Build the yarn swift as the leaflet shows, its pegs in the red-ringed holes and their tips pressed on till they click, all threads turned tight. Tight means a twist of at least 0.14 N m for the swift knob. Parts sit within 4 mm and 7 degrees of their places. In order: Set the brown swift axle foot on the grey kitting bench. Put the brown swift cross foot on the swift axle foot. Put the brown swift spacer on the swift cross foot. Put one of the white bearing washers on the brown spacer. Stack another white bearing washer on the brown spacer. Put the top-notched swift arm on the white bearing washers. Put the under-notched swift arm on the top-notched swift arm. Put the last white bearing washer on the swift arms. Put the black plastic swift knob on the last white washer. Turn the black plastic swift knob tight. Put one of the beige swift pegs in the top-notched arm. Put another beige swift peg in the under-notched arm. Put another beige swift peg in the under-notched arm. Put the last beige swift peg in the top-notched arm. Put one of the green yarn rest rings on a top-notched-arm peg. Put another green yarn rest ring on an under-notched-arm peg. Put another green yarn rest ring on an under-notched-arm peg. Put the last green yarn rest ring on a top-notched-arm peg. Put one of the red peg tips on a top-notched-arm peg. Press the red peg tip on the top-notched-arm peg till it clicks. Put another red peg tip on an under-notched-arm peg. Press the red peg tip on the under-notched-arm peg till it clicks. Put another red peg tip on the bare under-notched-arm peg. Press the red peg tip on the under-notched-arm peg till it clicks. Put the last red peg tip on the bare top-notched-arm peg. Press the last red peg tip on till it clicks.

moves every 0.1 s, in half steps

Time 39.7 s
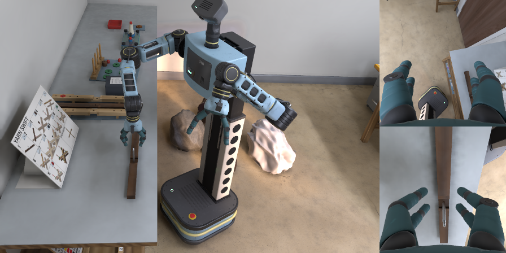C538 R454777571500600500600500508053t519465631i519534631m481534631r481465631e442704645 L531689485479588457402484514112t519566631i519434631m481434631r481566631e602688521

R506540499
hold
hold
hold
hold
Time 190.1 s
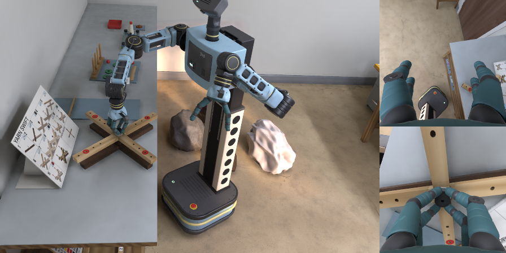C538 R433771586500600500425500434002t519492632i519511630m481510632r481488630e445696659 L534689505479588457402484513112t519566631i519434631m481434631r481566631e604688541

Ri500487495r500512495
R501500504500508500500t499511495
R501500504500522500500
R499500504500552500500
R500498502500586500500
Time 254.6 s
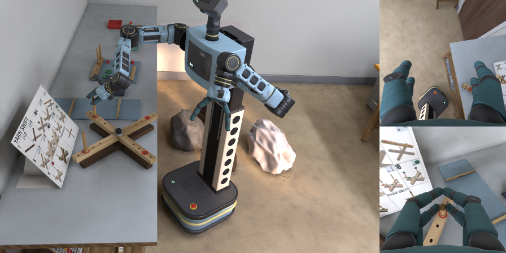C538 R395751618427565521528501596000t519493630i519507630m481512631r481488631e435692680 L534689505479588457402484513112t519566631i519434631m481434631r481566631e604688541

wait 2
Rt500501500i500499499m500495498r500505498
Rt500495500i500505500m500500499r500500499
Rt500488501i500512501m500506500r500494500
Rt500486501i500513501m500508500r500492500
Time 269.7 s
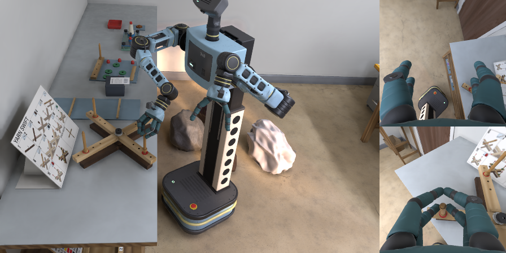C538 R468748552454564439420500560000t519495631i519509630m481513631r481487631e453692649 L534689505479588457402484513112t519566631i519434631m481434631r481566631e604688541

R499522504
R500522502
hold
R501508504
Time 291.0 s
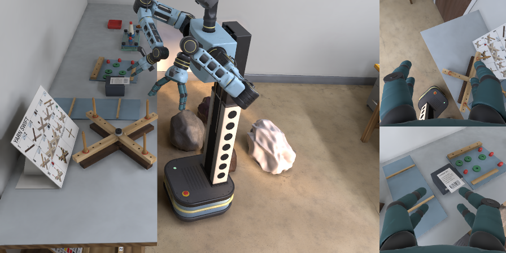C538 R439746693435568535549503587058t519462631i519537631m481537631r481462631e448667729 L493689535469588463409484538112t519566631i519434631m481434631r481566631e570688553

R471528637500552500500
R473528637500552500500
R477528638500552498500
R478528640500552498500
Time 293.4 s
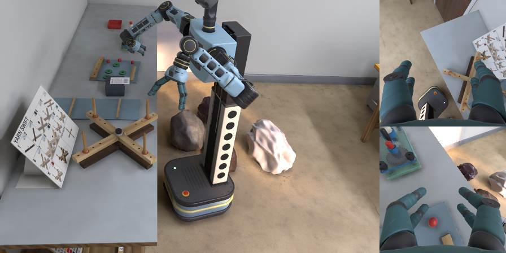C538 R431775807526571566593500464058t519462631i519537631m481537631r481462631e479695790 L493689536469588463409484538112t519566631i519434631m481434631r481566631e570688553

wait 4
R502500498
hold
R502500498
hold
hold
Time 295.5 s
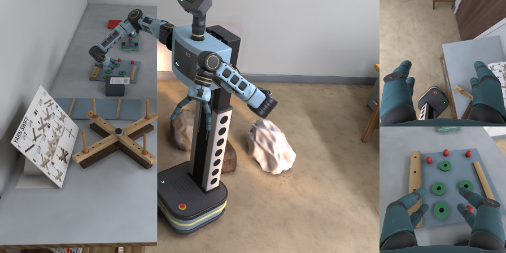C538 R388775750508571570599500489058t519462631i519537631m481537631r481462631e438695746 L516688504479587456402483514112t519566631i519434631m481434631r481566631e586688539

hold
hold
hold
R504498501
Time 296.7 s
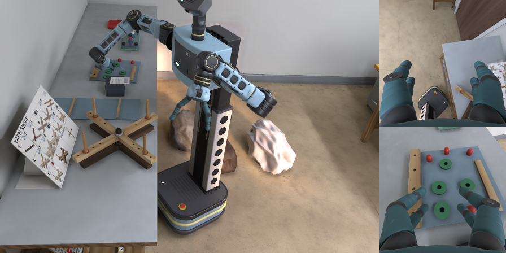C538 R387778750508571570599500489058t519462631i519537631m481537631r481462631e436696744 L516689503479588457402484514112t519566631i519434631m481434631r481566631e586688539

R498570500
R500558498
R502540498t500505500i500495500m500495500r500505500
R504524501
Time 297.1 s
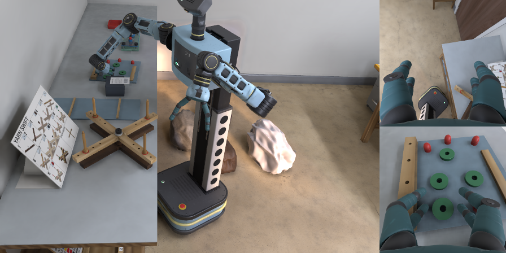C538 R386788749508570571599500489057t519463631i519537631m481537631r481463631e432699739 L515689503479588457402484514112t519566631i519434631m481434631r481566631e586688539

R502512500t500505500i500495500m500495500r500505500
R502506500t500505500i500495500m500495500r500505500
Rt500505500i500495500m500495500r500505500
Rt500505500i500495500m500495500
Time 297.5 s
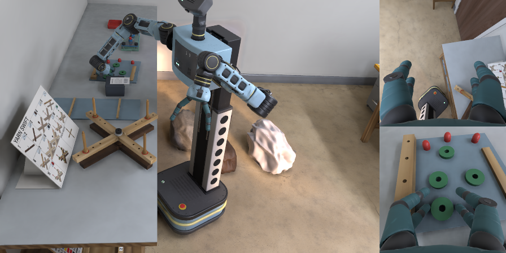C538 R387789750508571570599500489045t519470631i519531631m481533631r481466631e432699739 L516689503479588457402484514112t519566631i519434631m481434631r481566631e586688539

Rt500505500i500495500m500495500r500505500
Rt500505500i500495500r500505500
Rt500505500i500495500
Rt500505500i500495500m500499500r500501500
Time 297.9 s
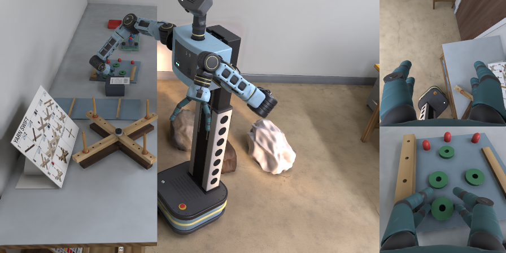C538 R387789749508571570599500489034t519476631i519526631m481533631r481468631e432699739 L516689503479588457402484514112t519566631i519434631m481434631r481566631e586688539

Rt500505500i500495500
Rt500505500i500495500
Rt500505500i500495500
Rt500505500i500495500
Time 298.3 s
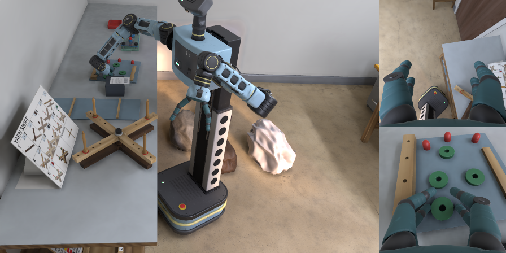C538 R387789749508571570599500489022t519481631i519520631m481533631r481468631e432699739 L516689503479588457402484514112t519566631i519434631m481434631r481566631e586688539

Rt500505500i500495500
Rt500505500i500495500
Rt500505500i500495500
Rt500505500i500495500
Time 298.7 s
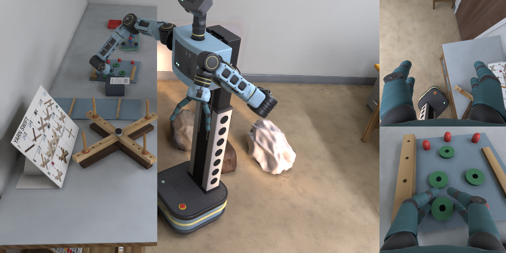C538 R387789749508571570599500489011t519487631i519515631m481533631r481468631e432699739 L516689503479588457402484514112t519566631i519434631m481434631r481566631e586688539

Rt500505500i500495500
Rt500505500i500495500
Rt500505500i500495500
Rt500504500i500495500
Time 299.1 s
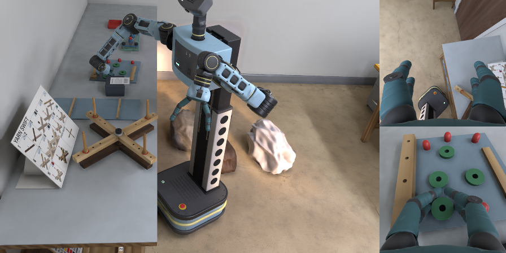C538 R387789749508571570599500489000t519493631i519509631m481533631r481468631e432699739 L516689503479588457402484514112t519566631i519434631m481434631r481566631e586688539

R500494502t500501500i500499500r500501500
R500482502t500504498i500494497m500492499r500508499
R500458502t500505498i500493497m500491499r500509499
R502436500t500505498i500493497
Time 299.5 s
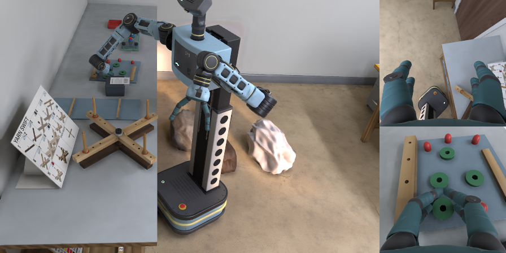C538 R386787750508571570599500489000t519495631i519507631m481528631r481473631e433699740 L515689503479588457402484514112t519566631i519434631m481434631r481566631e586688539

R503412495500498500500t500501500i500497500m500497500r500503500
R503394486500496500500m500496501r500504501
R502384470500490500500
R500380451502484500500m500496501r500504501
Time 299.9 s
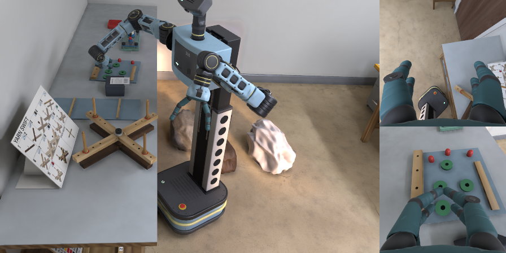C538 R386771747506571570600500492000t519494632i519508632m481523631r481477631e439695747 L516689503479588457402484514112t519566631i519434631m481434631r481566631e586688539

R498390426502474500500m500495500r500505500
R497406404502466500500m500495500r500505500
R496428385502460498500m500494500r500506500
R495448373502456498500m500495500r500505500
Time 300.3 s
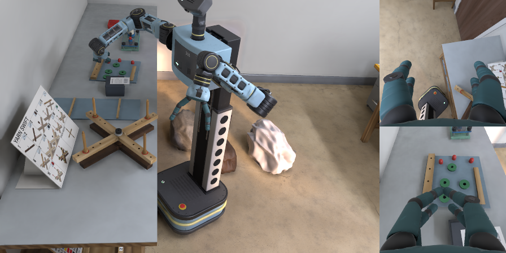C538 R385755733493571570600501509000t519494632i519508632m481518631r481483631e439694747 L516689503479588457402484514112t519566631i519434631m481434631r481566631e586688539

R494464366502454500500m500495500r500505500
R494474364500454500500m500495500r500505500e449490449
R497480363500452500500m500495500r500505500e450488443
R497482363500452500500m500495500r500505500e449486437
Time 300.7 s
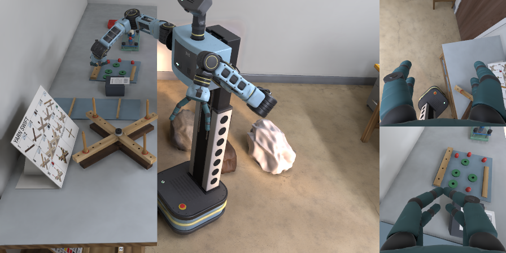C538 R383750710475570566594500535000t519494632i519508632m481512631r481488631e432693740 L516689503479588457402484514112t519566631i519434631m481434631r481566631e586688539

R497482363500452500500m500495500r500505500e453486429
R497482363498452500500m500495500r500505500e456484426
R497482363498452500500m500495500r500505500
R498482365498452500500t500504498i500493497m500496498r500504498
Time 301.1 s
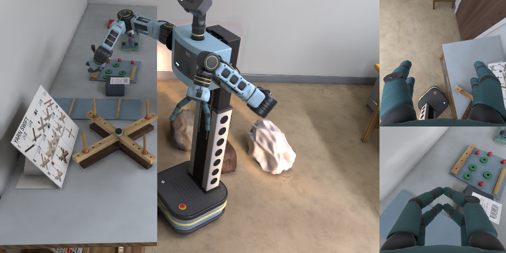C538 R382747687458570557581500559000t519494632i519508632m481507631r481493632e424690728 L516689503479588457402484514112t519566631i519434631m481434631r481566631e586688539

R502482366500450500500t500505498i500492497m500496498r500505498
R504482364500450500500i500492497m500496497r500504497
R506482365498450500500i500492497m500496498r500504498
R508482365498452500500
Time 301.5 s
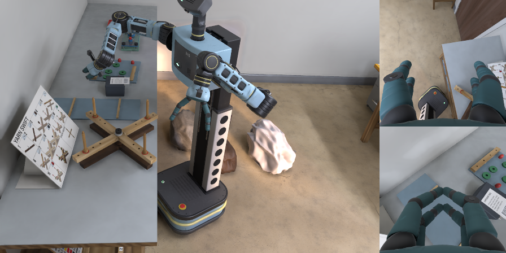C538 R382744664444570543561500579000t519495631i519507632m481507631r481494631e419688714 L516689503479588457402484514112t519566631i519434631m481434631r481566631e586688539

R510482365498452500500t500504498i500493497
R512482366498450500500
R514482366498450500500e493486421
R516482367498450500500e497486422
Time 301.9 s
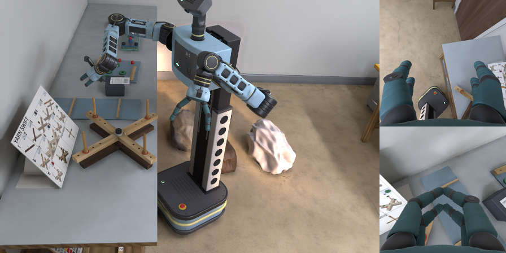C538 R383741640434571526537499593000t519495631i519507632m481507631r481494631e416687701 L516689503479588457402484514112t519566631i519434631m481434631r481566631e586688539

R518482367498450500500t500503498i500494497e501488423
R520482367498450500500e504492427
R524482368498450502500e508490430
R524480368498450502500
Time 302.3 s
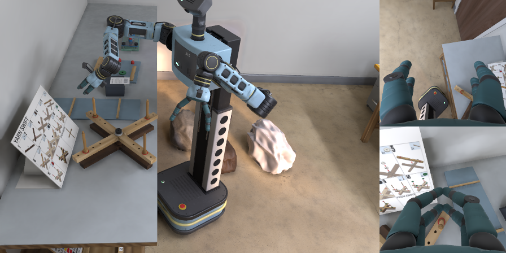C538 R386739617430571507510499600000t519494631i519506631m481507631r481494631e417685688 L516689503479588457402484514112t519566631i519434631m481434631r481566631e586688539

R528482369498450502500
R528482369498450500500i500495497r500503498
R530482371498450500500t500503498
R530482369498450500500t500503499
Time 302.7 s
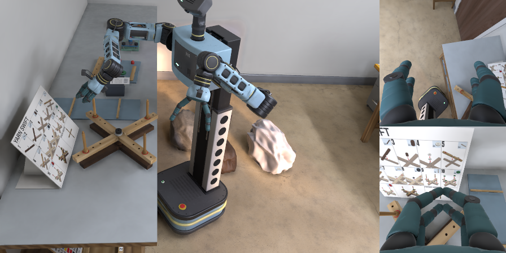C538 R391736595431571488482499598000t519494631i519507631m481507631r481494630e419684677 L516689503479588457402484514112t519566631i519434631m481434631r481566631e586688539

R530480369498450500500t500502499i500495498
R530480369498450500500
R528480369498450500500
R528482371498452502500
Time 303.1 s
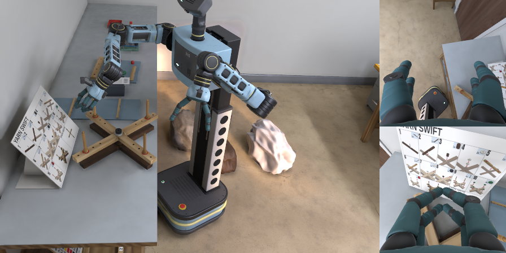C538 R396733572437571469455499589000t519494631i519507631m481507631r481493630e424684665 L516689503479588457402484514112t519566631i519434631m481434631r481566631e586688539

R527486375496452501500i500496498
R525494383496456501500
R519512414496466499500
R512530447498478500500
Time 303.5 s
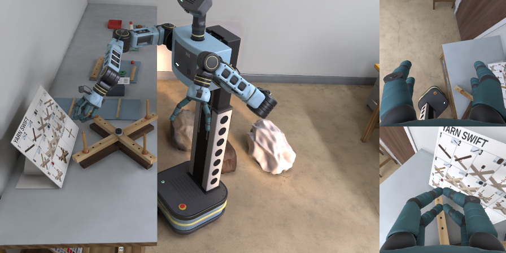C538 R400732551447571454435500576000t519494631i519507631m481507631r481493630e431687653 L516689503479588457402484514112t519566631i519434631m481434631r481566631e586688539

R505530476
Rt500502499
R500506502498498502500
R499500504
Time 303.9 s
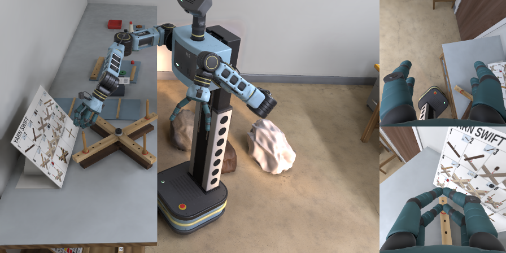C538 R401736548449571452431500573000t519494631i519507631m481507631r481493630e432689651 L516689503479588457402484514112t519566631i519434631m481434631r481566631e586688539

hold
hold
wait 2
R499498506
R498498508
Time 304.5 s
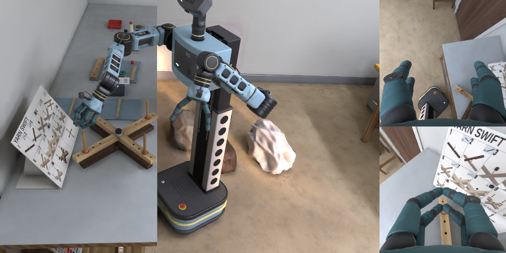C538 R401736548449571451431500572000t519494631i519507631m481507631r481493630e432690652 L516689503479588457402484514112t519566631i519434631m481434631r481566631e586688539

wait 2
R501498504
Ri500497498
hold
R494500519500504500500t500498499i500500499m500500499r500500499
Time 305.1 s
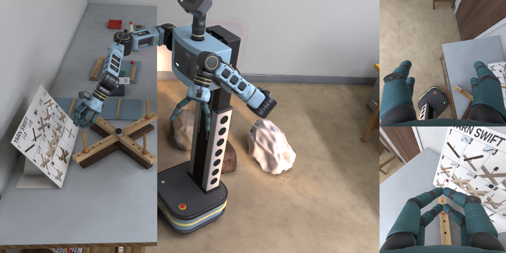C538 R401736548449571451431500572000t519494630i519507630m481507631r481493630e432689652 L516689503479588457402484514112t519566631i519434631m481434631r481566631e586688539

R485506546500512500500t500485502i500514502m500513502r500488502
R472512578500522500500t500470501i500529501m500527501r500474501
R463516607500530500500t500469501i500532501m500530501r500470501
R455520626500536500500t500479499i500523499m500522499
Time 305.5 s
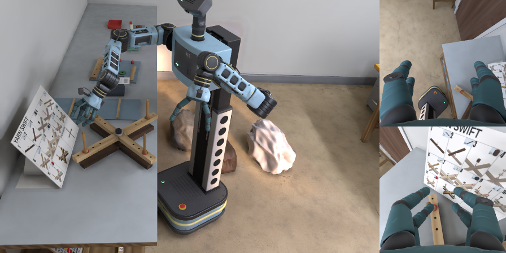C538 R396738561443570458440500580051t519465632i519532632m481530632r481470632e427689659 L516689503479588457402484514112t519566631i519434631m481434631r481566631e586688539

R451522635500540498500t500491499r500488499
R450522637500542498500t500498499i500504499
R450522637500542500500
R450522639502542500500t500501500e475496577
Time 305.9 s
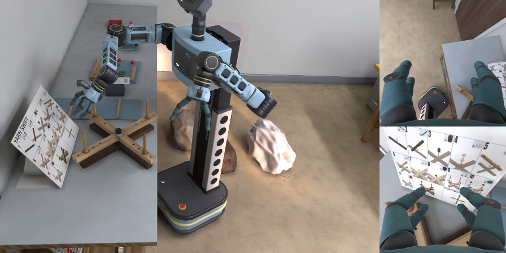C538 R388742583435570471460501592062t519461631i519539631m481538631r481462631e420688673 L516689503479588457402484514112t519566631i519434631m481434631r481566631e586688539

R450524639502540500500i500499500
R450522639502542500500
R450524639502542498500t500501500
R450524639500542498500t500501500i500499500
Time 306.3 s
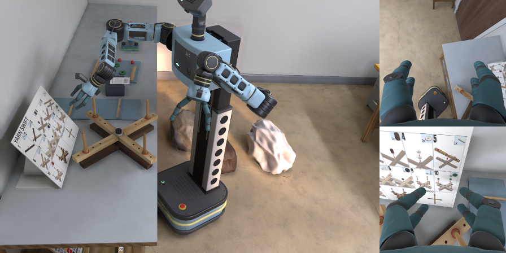C538 R379746606430571487482501598061t519461631i519539631m481538631r481462631e417688686 L516689503479588457402484514112t519566631i519434631m481434631r481566631e586688539

R452524639500542498500
R456524640500542500500
R460524641502542500500
R466524642502542500500e506504575
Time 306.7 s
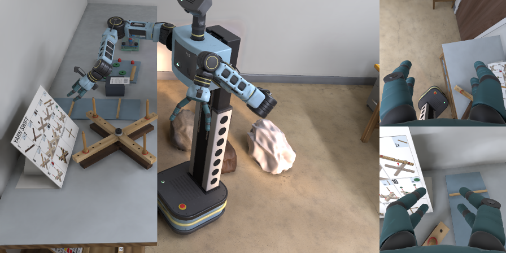C538 R372750629430571503505501600060t519462631i519538631m481538631r481462631e416690700 L516689503479588457402484514112t519566631i519434631m481434631r481566631e586688539

R472524643502542500500e508506573
R476524644502542500500e512504572
R481522645500544500500
R487524646500544500500
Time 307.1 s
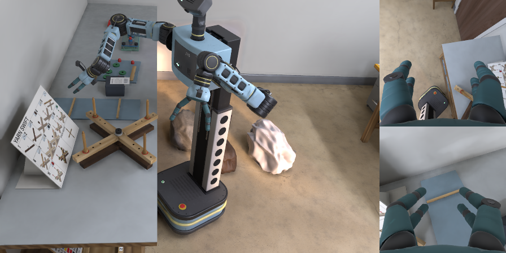C538 R368754653432571520529501596060t519462631i519538631m481538631r481462631e418691712 L516689503479588457402484514112t519566631i519434631m481434631r481566631e586688539

R492524645500542500500
R498524644502542498500
R502524645502542498500
R508524644502542500500
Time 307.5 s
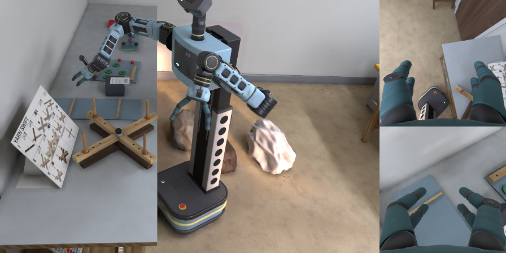C538 R368758677439571536551500586060t519462631i519538631m481538631r481462631e422693725 L516689503479588457402484514112t519566631i519434631m481434631r481566631e586688539

R512524643502542500500
R519522642500542500500
R525522644500542500500
R527522642500540500500
